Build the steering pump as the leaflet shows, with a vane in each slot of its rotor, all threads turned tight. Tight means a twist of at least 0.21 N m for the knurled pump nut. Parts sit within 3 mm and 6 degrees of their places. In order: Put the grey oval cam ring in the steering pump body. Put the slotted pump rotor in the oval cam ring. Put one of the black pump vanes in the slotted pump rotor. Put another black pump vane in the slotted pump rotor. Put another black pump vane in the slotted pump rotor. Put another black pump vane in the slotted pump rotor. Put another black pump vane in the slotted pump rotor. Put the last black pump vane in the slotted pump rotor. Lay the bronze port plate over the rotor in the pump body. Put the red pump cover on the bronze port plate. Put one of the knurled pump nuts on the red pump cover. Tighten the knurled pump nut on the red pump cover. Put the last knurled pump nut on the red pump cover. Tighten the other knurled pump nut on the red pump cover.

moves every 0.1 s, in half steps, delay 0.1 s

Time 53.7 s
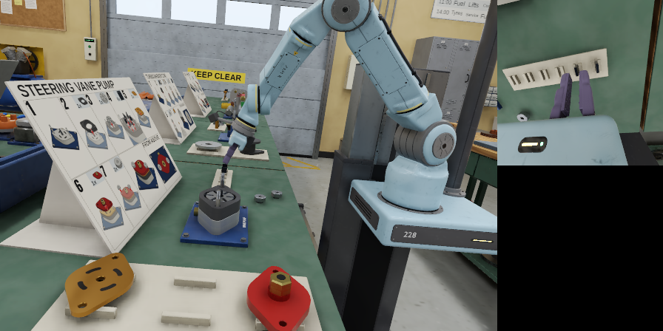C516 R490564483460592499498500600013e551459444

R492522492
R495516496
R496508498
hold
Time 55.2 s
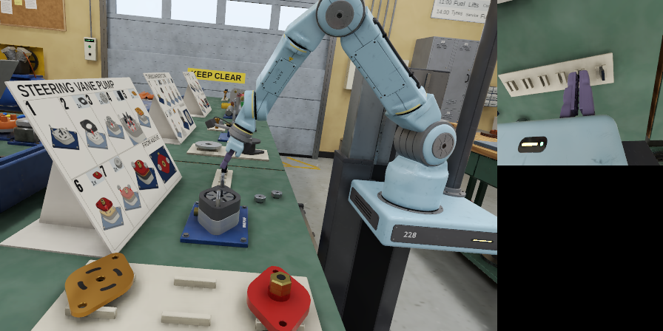C516 R489568482460592499498500600003e548462444

R499454458500470500500
R498456429498442499500
R499458408498424499500
R502462396500418500500
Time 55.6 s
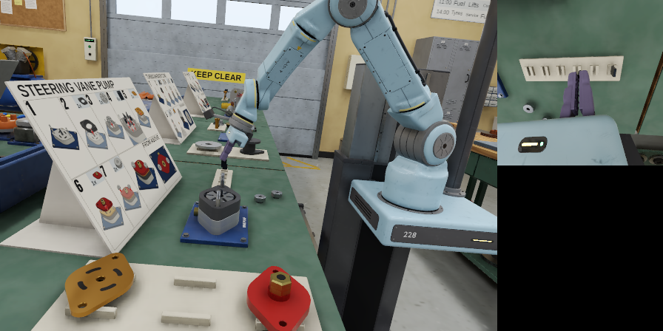C516 R488559473461592490476500597003e554456443

R502466392500416500500
R502468392498416499500
R501470393498416499500
R503472392498414499500
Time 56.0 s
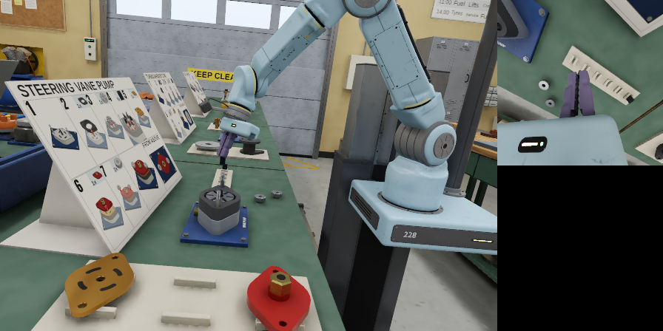C516 R489551447477592468419500558003e559452443

R503476392498414499500
R504480395498416499500
R504482397498416499500
R504486401500420500500
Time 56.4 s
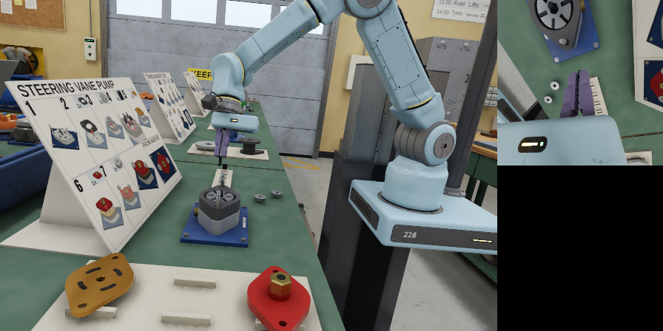C516 R490545424501592460400500497003e556456439

R504506417499430502500
R505526434498444499500
R500536465498470499500e473530492
R499536488
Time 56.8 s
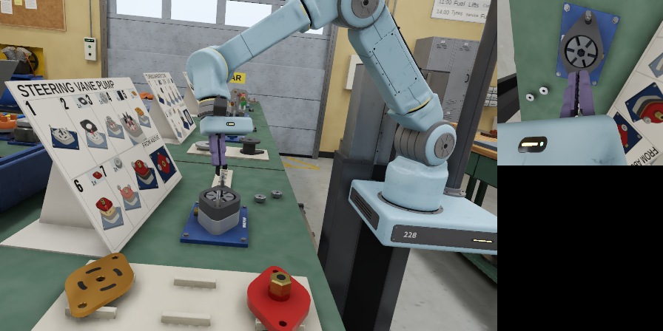C516 R491547409519592465412500453003e551461435

R500522500
hold
hold
hold
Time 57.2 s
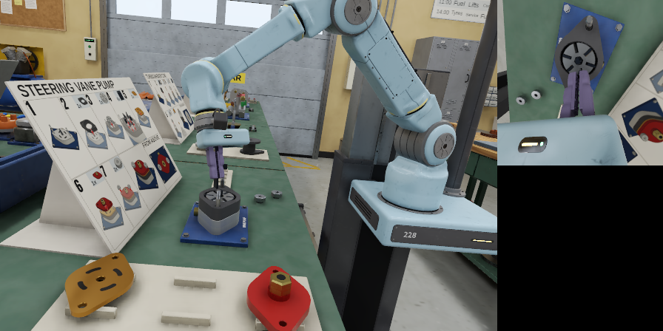C516 R491552407520592465413500450003e549464435

R500502500
R500504500500498500500
R500508500
R500510500
R500510500
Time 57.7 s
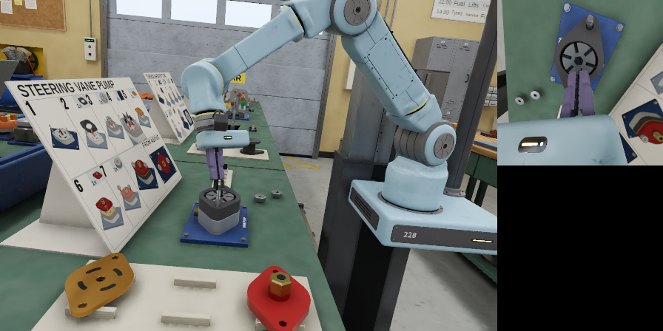C516 R491553407520592466414500449003e548465435

R500510500
R502512501
R502512501
R500512500
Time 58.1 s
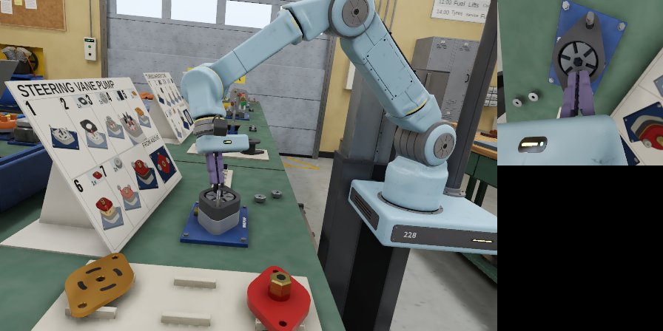C516 R491555407520592466414500449003e548465435

R500512500
R501510498
R501510498
R500508500502500501510
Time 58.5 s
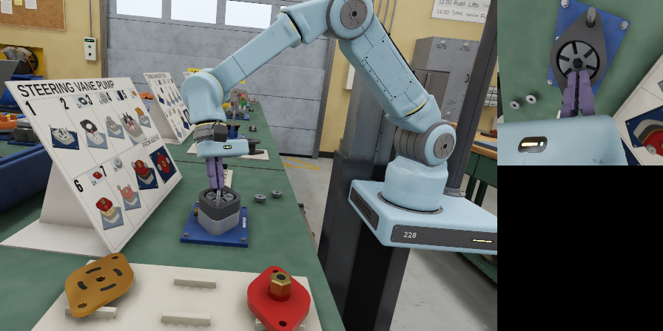C516 R491558407520592465414500449003e547467434

R500504500502500501507
R500500500500500500500
hold
hold
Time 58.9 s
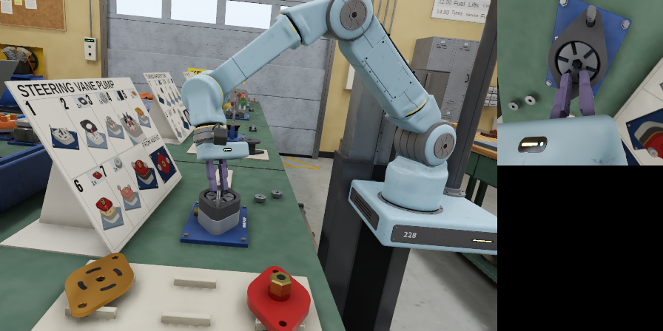C516 R491559407520592466414500449013e546467434

hold
R498498499
R498494499
R498478499
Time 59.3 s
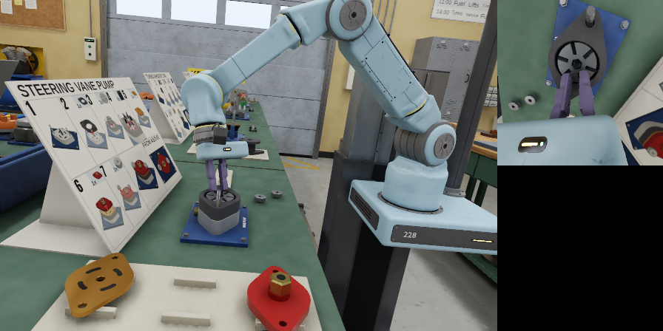C516 R491558407520592466414500449013e546467434

R498462504500502500500
R500456526500520500500
R498458554500540500500
R499474582500560500500
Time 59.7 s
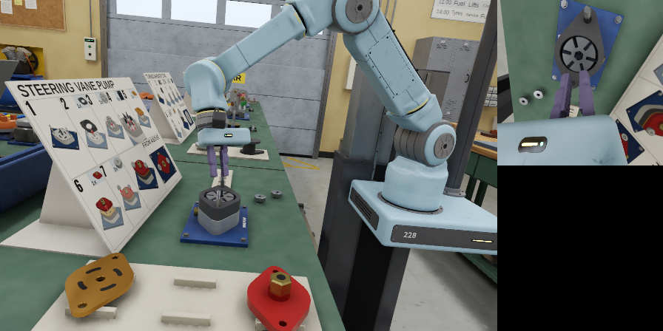C516 R490549413515592463407500463013e551461437

R497496606500576500500
R499510617500584500500
R500512616501584498500
R499514617501584498500
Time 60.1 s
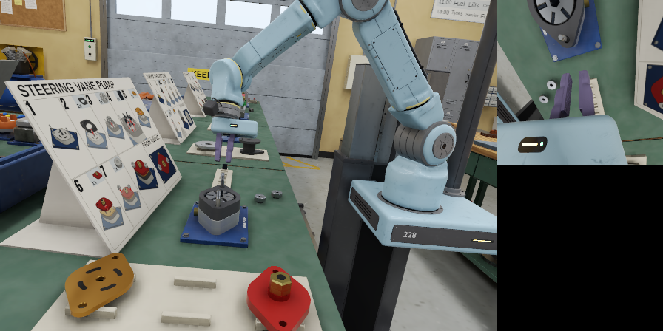C516 R490550433494592460401500515013e556455442

R498518619502582501500
R500522620502582501500e501494522
R501524618500582500500e494500519
R500526620500582500500e485508513
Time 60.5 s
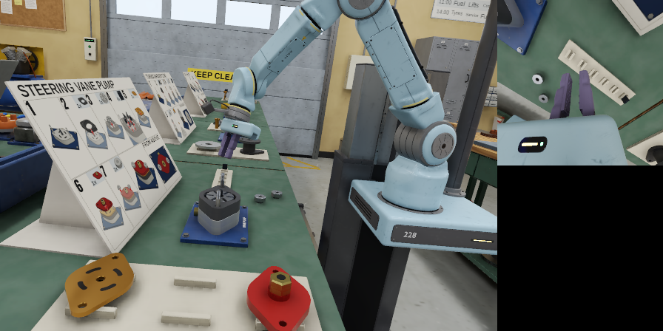C516 R490554459472592471429500570013e557453447

R502530619503582499500e479516508
R503530613503580499500
R503528597502570501500
R502526564500546500500
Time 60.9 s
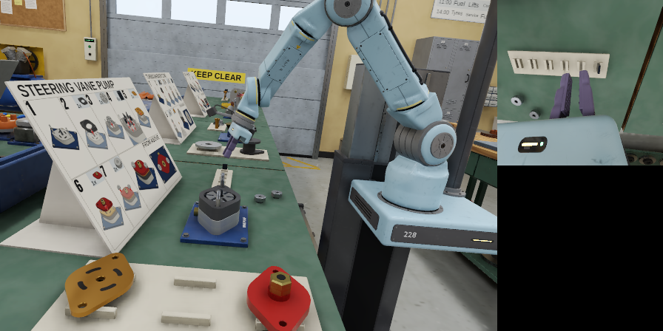C516 R490561487461592495489500599013e551457449

R500522535500522500500
R499514513
hold
hold
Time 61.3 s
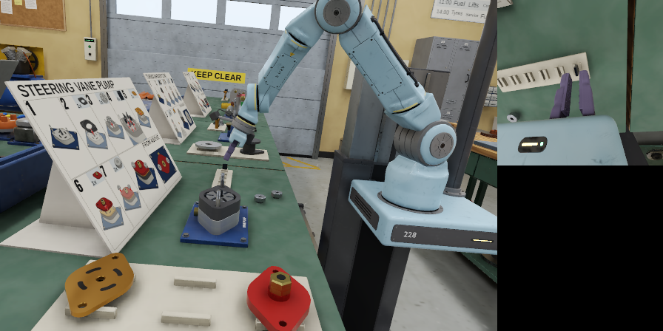C516 R490564492461592499499500600013e549460450

hold
R495510496
R492518492
R492522492
R493516495
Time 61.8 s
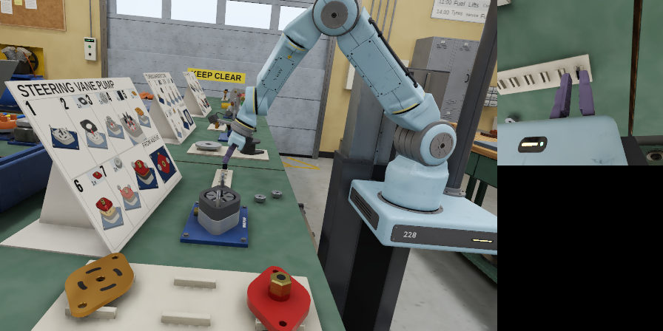C516 R489567490461592499498500600013e547462450

R496510498
hold
hold
R501498498500500500487
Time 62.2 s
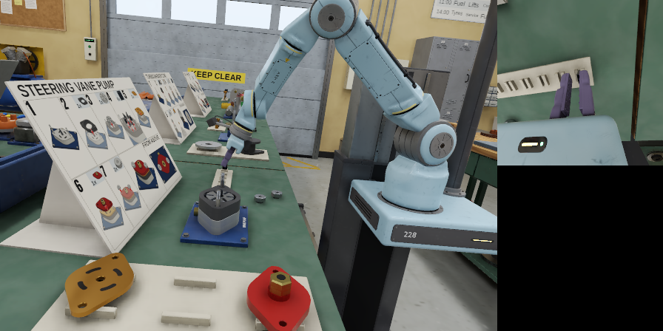C516 R489568490461592499498500600013e546463450

hold
R500500500
hold
hold
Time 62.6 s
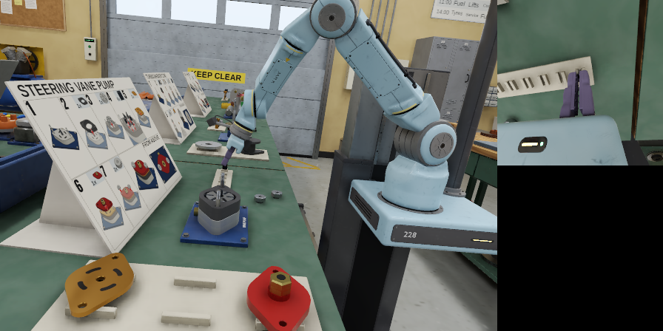C516 R489568490461592499498500600003e546463450

hold
R500482496
R500462485500494500500
R502450451500470500500
R503448414500444500500
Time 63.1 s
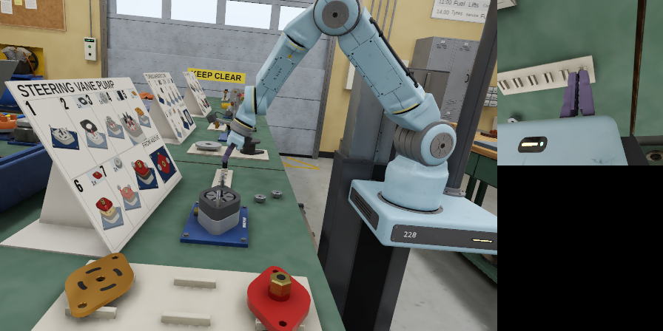C516 R489563487461592497493500600003e551458448

R504452391500428500500
R505456378500422500500
R508458372498420499500
R509462371498418499500
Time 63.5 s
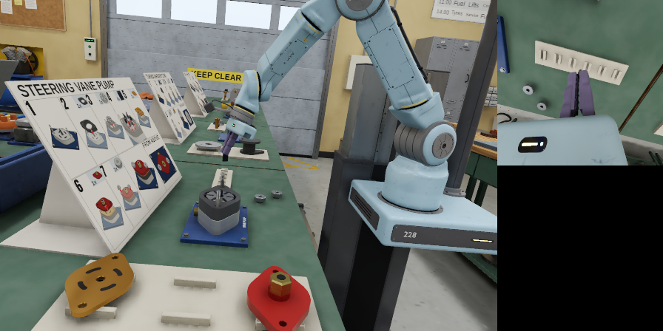C516 R490554467466592480449499586003e558452446

R510470373498418499500
R510476371498418499500
R511480370500416500500
R512486368500414500500
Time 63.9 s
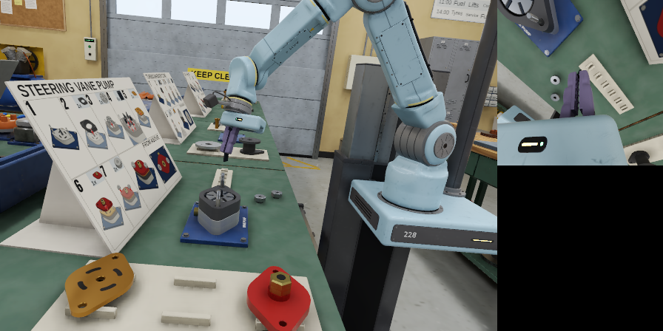C516 R493546435487592463406500533003e562451441

R511492370498414499500e478524475
R511498376498418499500e473530473
R510510393498428499500
R509524410500438500500
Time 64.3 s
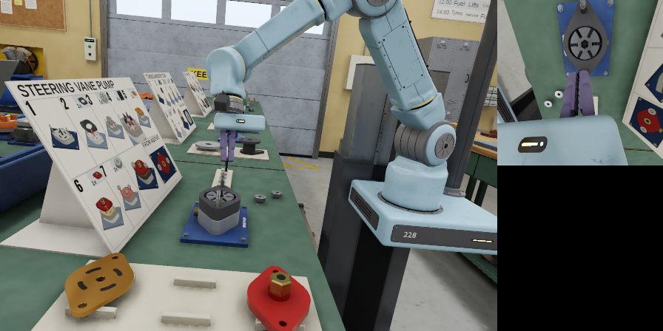C516 R495545408512592462405500470003e556457434

R505534448500464500500
R503536479
R501524498497500501500
hold
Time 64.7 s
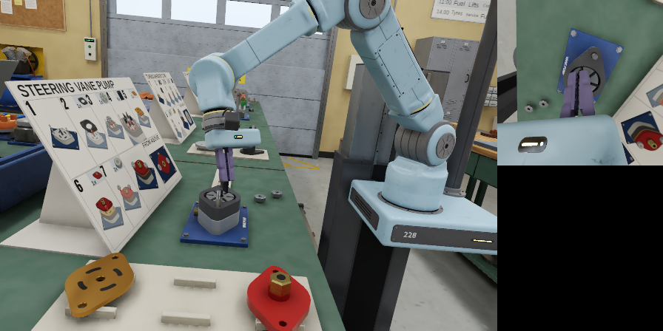C516 R496552398520592466414500449003e552462431

hold
hold
hold
R500502500
R498506499
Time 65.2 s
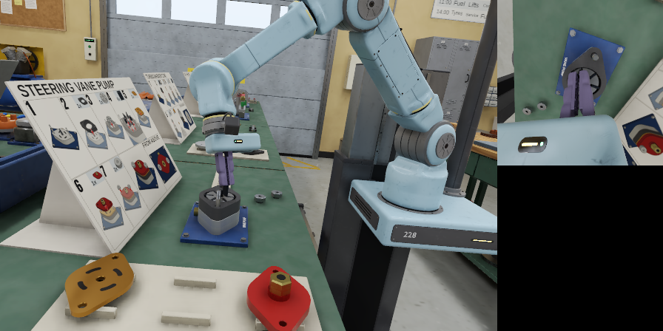C516 R496552398520592465414500450003e552462431

R498508499
R500510500
R502510501
R500512500
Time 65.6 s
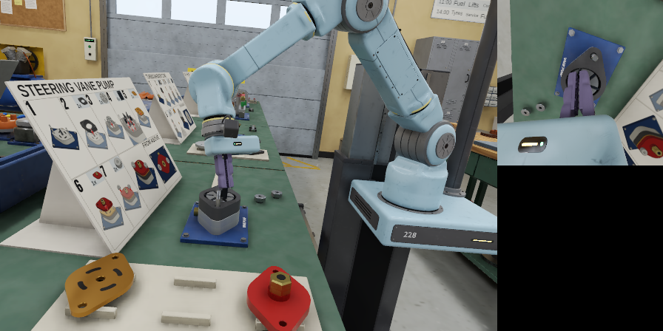C516 R496554398520592465414500450003e551463430

R500512500
R500512500
R500510500
R499510502
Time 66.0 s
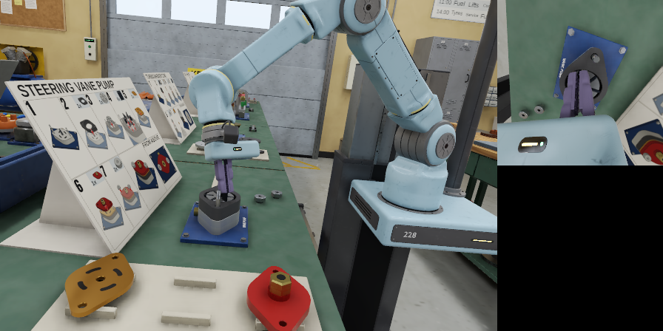C516 R496556398520592465414500450003e551464430

R499510502
R500510500502500501510
R500506500502500501507
hold
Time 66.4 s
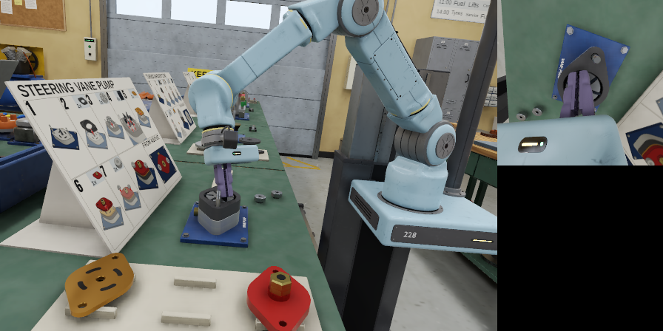C516 R496558398520592466414500450005e550465430

hold
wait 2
R498498499
R496496498
R495486498500504500500
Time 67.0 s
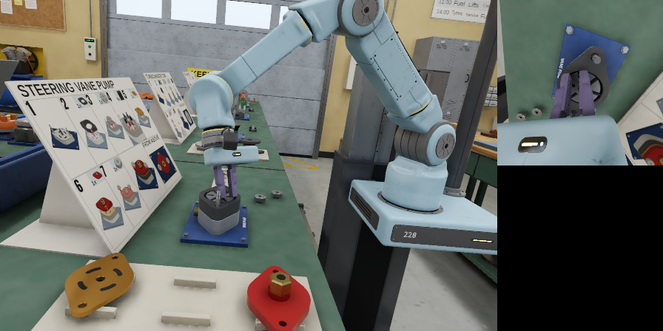C516 R496558398520592466414500450013e550465430

R494478499500512500500
R491480500500534504500
R487490501500556509540
R485494500500570511540
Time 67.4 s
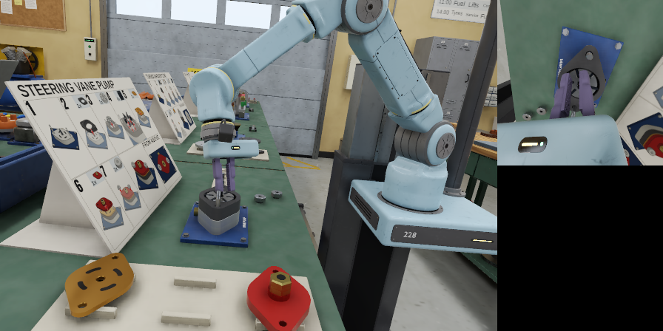C516 R494555398514592464408499461013e552463429

R483494504499578513540
R482494505499580513540
R482496507501578513531
R482496507503578512500
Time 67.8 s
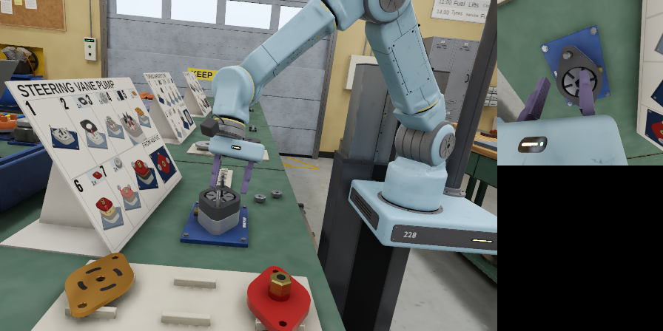C516 R491554398485592463402490517056e561457424

R483498508506578511500
R485500509509576510500
R487500510509574508500
R487500510512572507500
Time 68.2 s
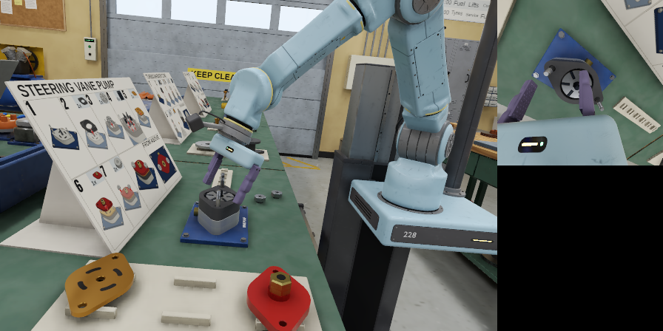C516 R487553400461590483429482568072e571459410

R487500510512574507500
R490500507512572507500
R495502507512568507500
R496512505508548506500
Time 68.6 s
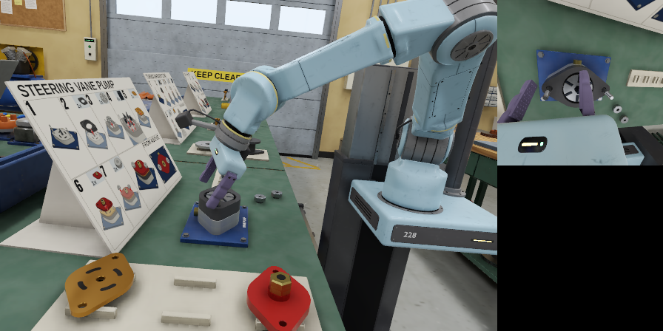C516 R484553403455588518482472594072e582483380

R496522505505524502500
R495518507502508501500
hold
hold
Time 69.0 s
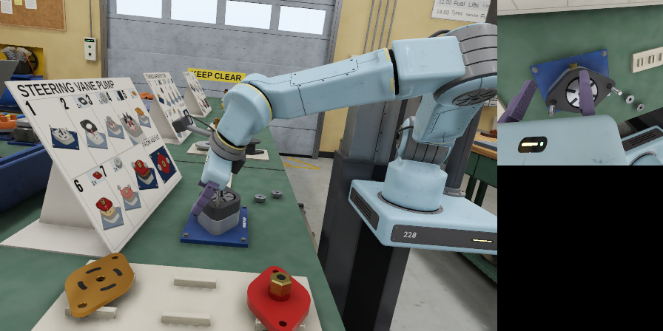C516 R483556404458586528500469595072e582490376

hold
R501502498
R503504499
R503508499
R500510500
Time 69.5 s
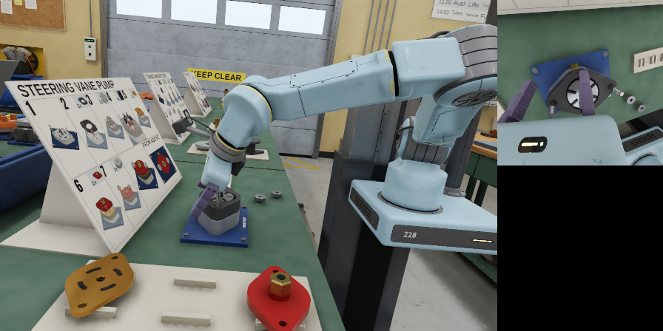C516 R484556403457586527499469595072e582491376

R498508499
R500504500
R500502500
R500504500
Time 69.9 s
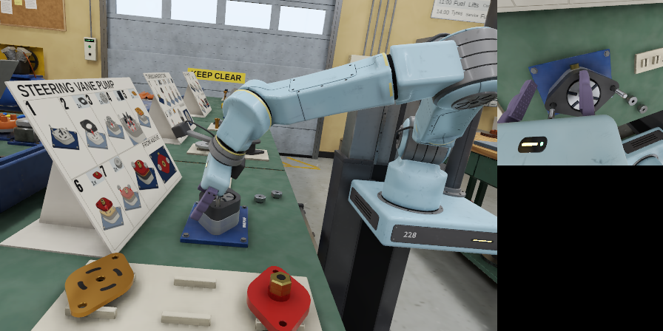C516 R483558403457586528499469595072e581492376

R500504500
R500504500
hold
R500502500
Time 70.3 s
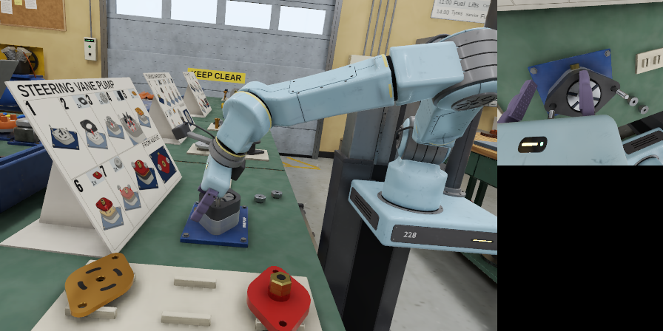C516 R483559403457586527499469595072e581492376

R500504500
R500506500
R500500500
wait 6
R500502500
R502502501
hold
R504502500
hold
